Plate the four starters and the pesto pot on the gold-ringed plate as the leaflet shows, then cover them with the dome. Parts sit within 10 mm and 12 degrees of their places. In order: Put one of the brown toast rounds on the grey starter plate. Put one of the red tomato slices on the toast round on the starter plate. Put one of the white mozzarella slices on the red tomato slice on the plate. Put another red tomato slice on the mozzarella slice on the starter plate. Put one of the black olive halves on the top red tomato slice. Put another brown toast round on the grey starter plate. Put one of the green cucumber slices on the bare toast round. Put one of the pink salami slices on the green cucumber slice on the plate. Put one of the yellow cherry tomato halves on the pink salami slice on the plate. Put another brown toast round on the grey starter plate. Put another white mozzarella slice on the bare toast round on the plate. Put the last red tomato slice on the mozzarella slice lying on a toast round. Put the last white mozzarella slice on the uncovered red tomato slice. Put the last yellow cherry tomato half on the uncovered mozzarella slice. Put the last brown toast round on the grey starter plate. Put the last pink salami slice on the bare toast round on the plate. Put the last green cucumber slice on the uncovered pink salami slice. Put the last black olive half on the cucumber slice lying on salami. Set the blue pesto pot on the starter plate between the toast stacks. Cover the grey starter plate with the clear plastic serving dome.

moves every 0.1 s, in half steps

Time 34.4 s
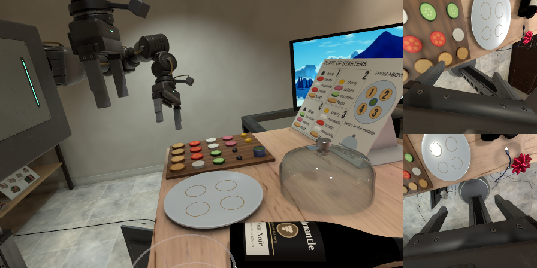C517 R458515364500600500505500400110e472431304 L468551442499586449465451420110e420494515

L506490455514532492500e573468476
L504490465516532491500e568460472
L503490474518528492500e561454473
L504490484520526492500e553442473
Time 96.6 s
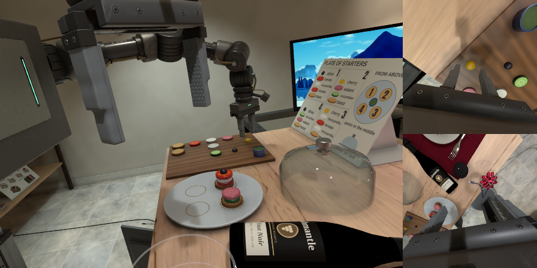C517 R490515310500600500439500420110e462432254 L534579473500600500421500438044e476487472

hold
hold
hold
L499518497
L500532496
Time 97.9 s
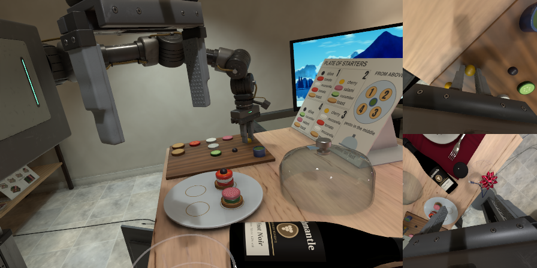C517 R490515310500600500439500420110e462432254 L534585473500600500421500438023e476491471

L497486490
L494474476
L487466455
L479466435
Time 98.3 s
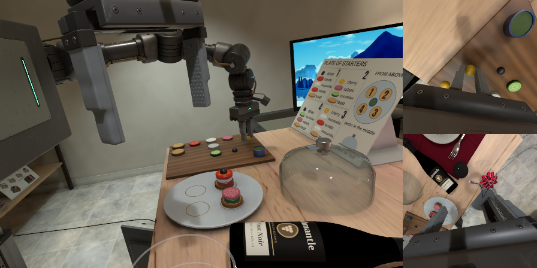C517 R490515310500600500439500420110e462432254 L532580466500600500421500438023e475488472

L473468418
L473470405e499470497
L471474400
L470476397
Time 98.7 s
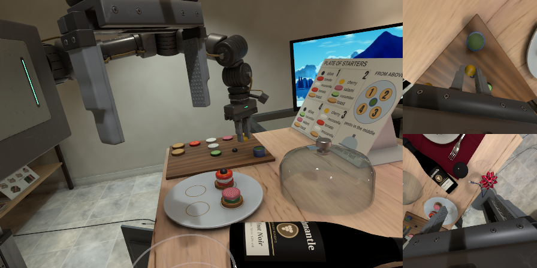C517 R490515310500600500439500420110e462432254 L526574447501600500421501438023e475482472

L470480397
L471482400
L470484397e520486458
L470486397e521472448
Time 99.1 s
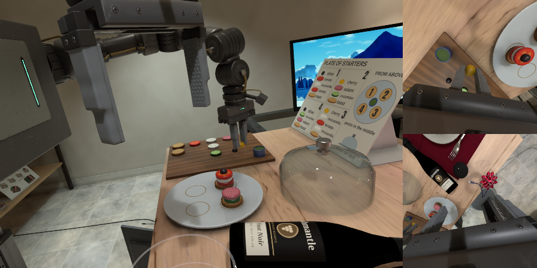C517 R490515310500600500439500420110e462432254 L520570425500600500421500438023e478480466

L470488397e521472442
L470488397
L468492395
L470494397
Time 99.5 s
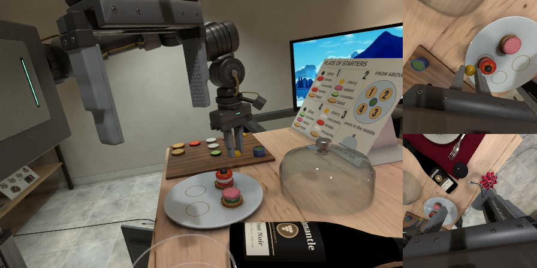C517 R490515310500600500439500420110e462432254 L514568404500600500421500438023e483476453

L470498397e521498427
L469500399e516486421
L474504409e512488426
L476506421e509496435
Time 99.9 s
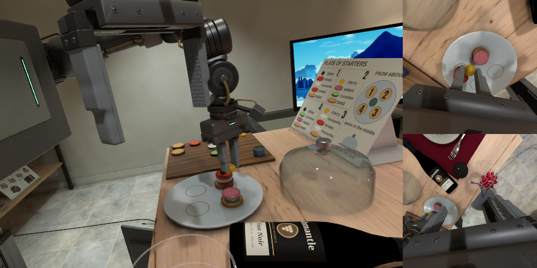C517 R490515310500600500439500420110e462432254 L509569386500600500421500438023e486475438

L484506445
L491506467
L497504486
hold
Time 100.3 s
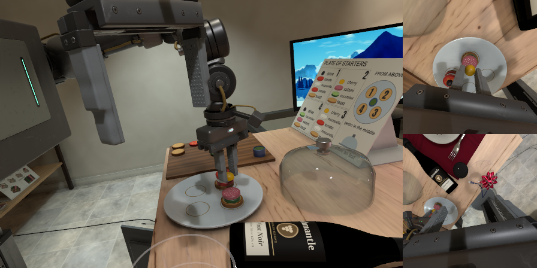C517 R490515310500600500439500420110e462432254 L506570378500600500421500438023e487476431

L498500499
hold
hold
L502516501
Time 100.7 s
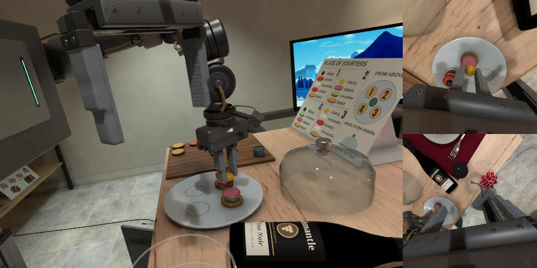C517 R490515310500600500439500420110e462432254 L506570378500600500421500438023e487476431

L501532503
L499538502
L500534500
L500526500
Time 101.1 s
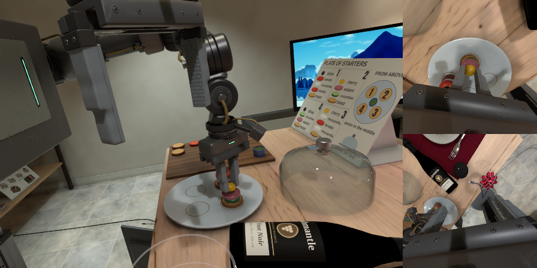C517 R490515310500600500439500420110e462432254 L506577378500600500421500438023e488481430

L500516500
L500510500
L500506500500500500511
hold
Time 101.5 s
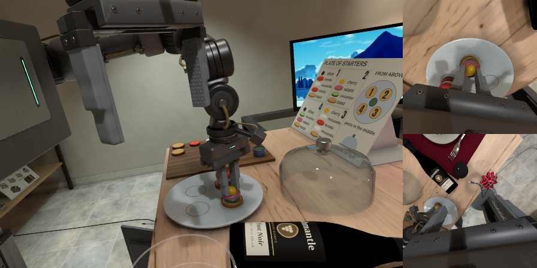C517 R490515310500600500439500420110e462432254 L506579378500600500421500438030e488483430

hold
hold
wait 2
L497482503
L495462509
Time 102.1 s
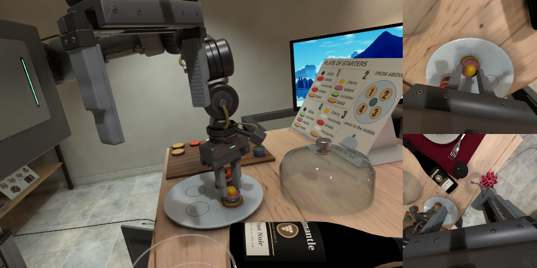C517 R490515310500600500439500420110e462432254 L506579378500600500421500438034e488482430

L488444526e491452531
L479438546500500500527
L467446571
L459460589
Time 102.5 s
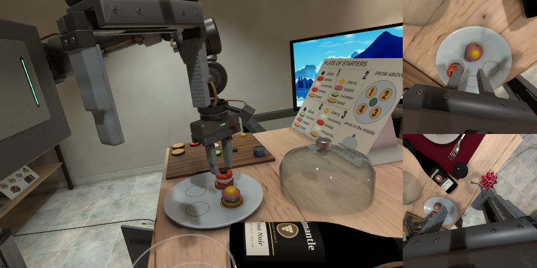C517 R490515310500600500439500420110e462432254 L502567387501600500421500438040e485473440

L454478602
L455492605
L452504606e459494600
L451508604
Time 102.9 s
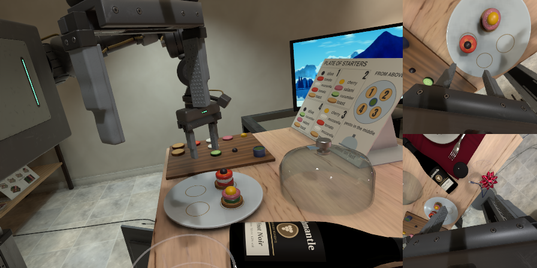C517 R490515310500600500439500420110e462432254 L493564408501600500421500438061e478470462

L451512604
L452516602
L453522604
L454524602
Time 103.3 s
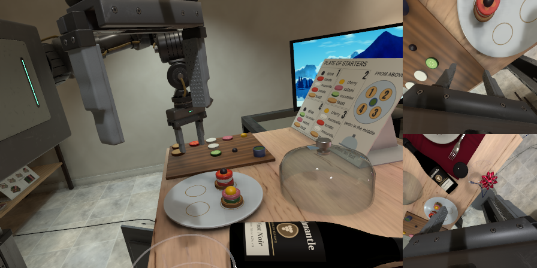C517 R490515310500600500439500420110e462432254 L483567429500600500421500438061e466473482

L454526602e423522589
L453526600e420522579
L453528598e412526578
L453530598e405530574
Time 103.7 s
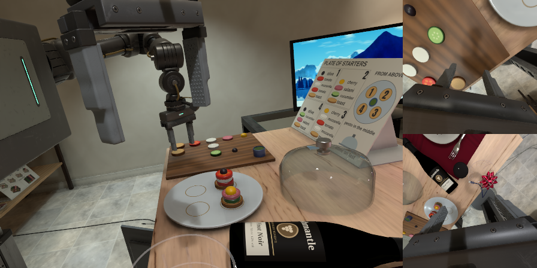C517 R490515310500600500439500420110e462432254 L473573450500600500421500438061e449478500

L459530587e415528556
L466524575
L477518551
L486510533
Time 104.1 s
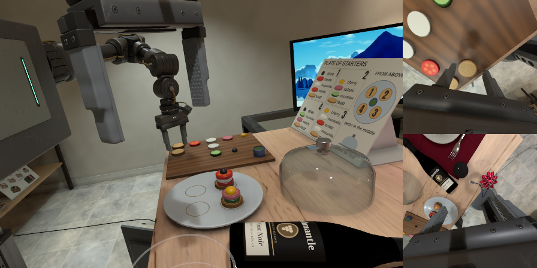C517 R489515310500600500439500420110e462432254 L466578466500600499421500438061e433484510

L494504515
hold
L500500500
hold
hold
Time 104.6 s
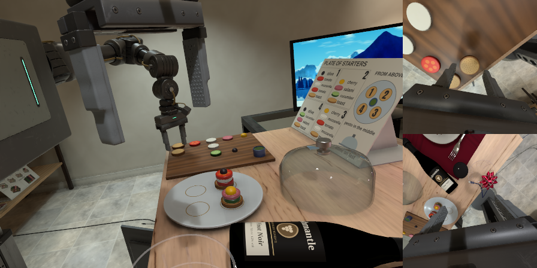C517 R490515310500600500439500420110e462432254 L466579468500600500421500438061e431484511

L503516497500498500497
L506532496
L505532498
L503522499
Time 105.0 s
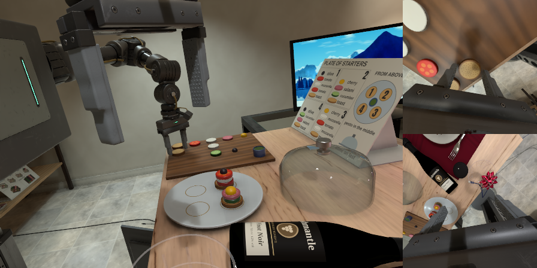C517 R490515310500600500439500420110e462432254 L466584467500600500422500438058e434486510

L500510500500500500497
hold
L500500500500500500497
hold
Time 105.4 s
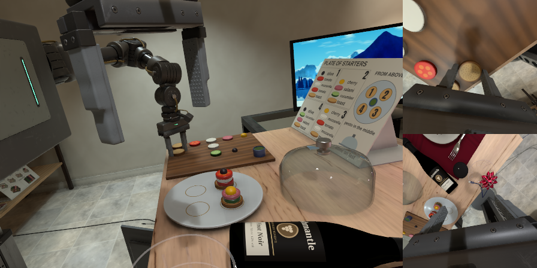C517 R489515310500600500439500420110e462432254 L466585467500600500422500438052e434487510

L500500500500500500497
hold
L498500499500500500497
L499498497
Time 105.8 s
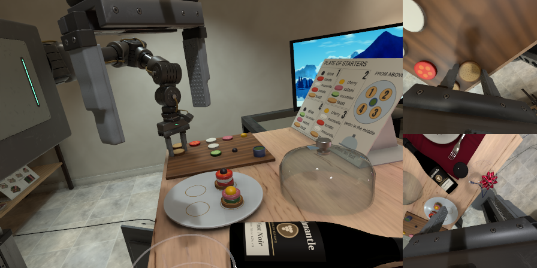C517 R490515310500600500439500420110e462432254 L466585467500600500422500438049e434487510

L502486488
L507474475500500500497
L512466451
L514466426e566470460
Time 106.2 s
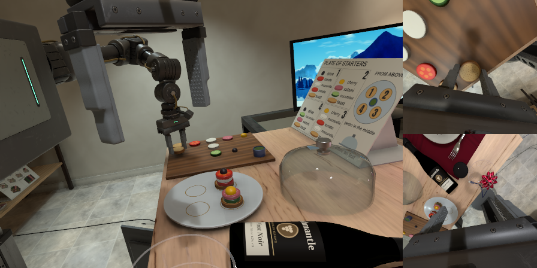C517 R489515310500600500439500420110e462432254 L467581462500600500422500438047e438485507

L519468407500500500497e584470446
L524472396e593470432
L523476391e596474420
L521480391e593476410
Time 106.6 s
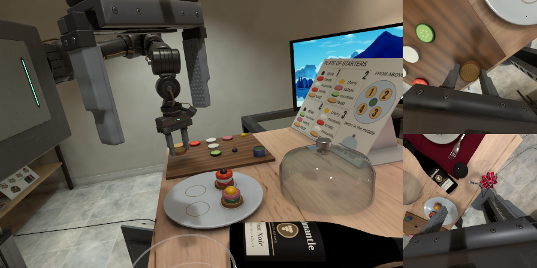C517 R490515310500600500439500420110e462432254 L472575442500600500422500438045e457479494

L522482389500500500497e588480407
L522486389e579484401
L524486389e570486398
L524490387e561488397
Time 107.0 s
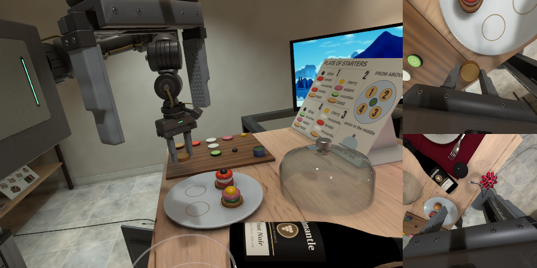C517 R490515310500600500439500420110e462432254 L477572419500600500422500438044e474475472

L524492389e553494392
L524494389e545498395
L524498389e538500392
L521502391e531502394
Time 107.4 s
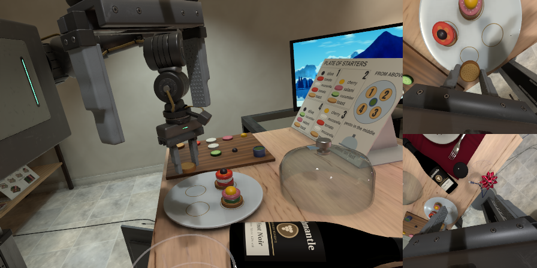C517 R490515310500600500439500420110e462432254 L481570399500600500422500438043e483474450

L519504403e522508406
L517506419e515508425
L513508443e509510446
L507508464e505508468
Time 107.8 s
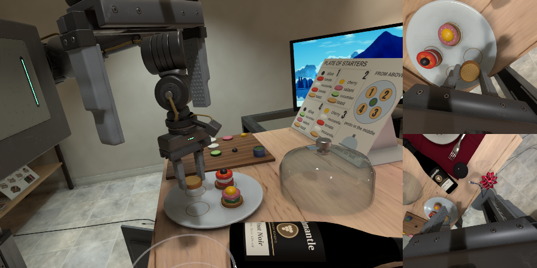C517 R490515310500600500439500420110e462432254 L485572378500600501422500438043e487476433

L504506484e502502484
Le501500498
hold
hold
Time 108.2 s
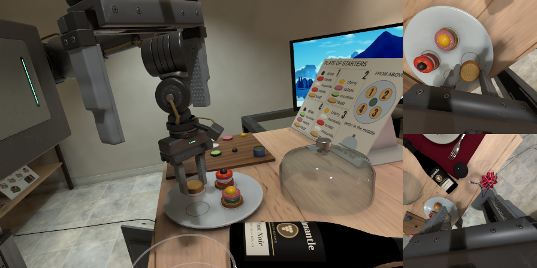C517 R490515310500600500439500420110e462432254 L486572376500600500422500438043e487476431

hold
L500526500
L500552500
L500560500
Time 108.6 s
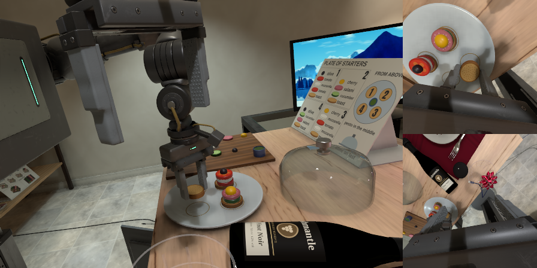C517 R489515310500600500439500420110e462432254 L486578376500600500422500438043e488481430

L500550500
L498534499
L500520500
L500508500
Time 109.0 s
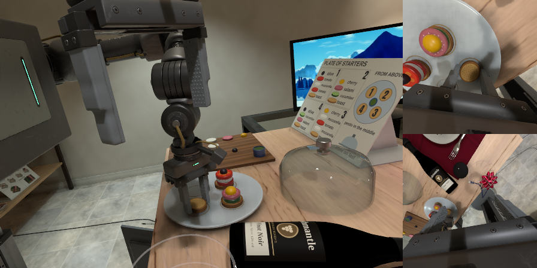C517 R490515310500600500439500420110e462432254 L486585376500600500422500438043e489487429

L500504500498500499517
hold
hold
hold
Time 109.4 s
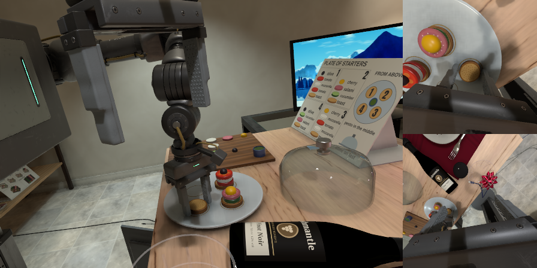C517 R490515310500600500439500420110e462432254 L486586376500600499422500438059e489488430

hold
hold
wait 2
L500484504
L500466511
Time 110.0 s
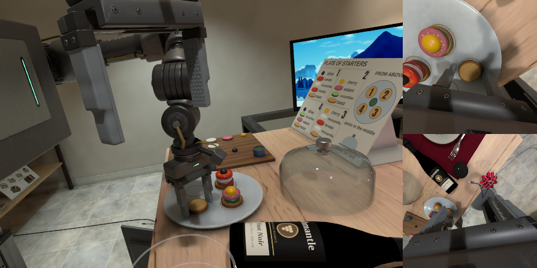C517 R490515310500600500439500420110e462432254 L486585377500600499422500438060e488487430

L504450529e493452530
L507444551
L511450574
L514462595
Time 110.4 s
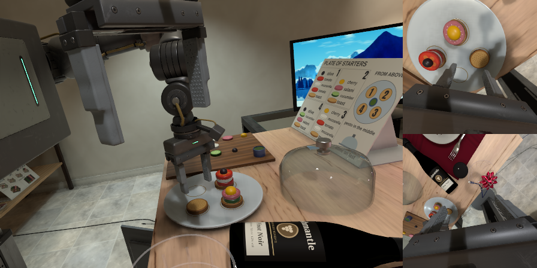C517 R490515310500600500439500420110e462432254 L487576384500600499422500438060e486477441

L515474604
L516484606502502501500
L516492606e462486591
L514496605
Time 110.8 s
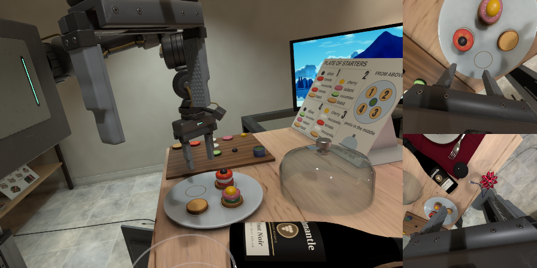C517 R490515310500600500439500420110e462432254 L491571408500600500421500438060e479474461

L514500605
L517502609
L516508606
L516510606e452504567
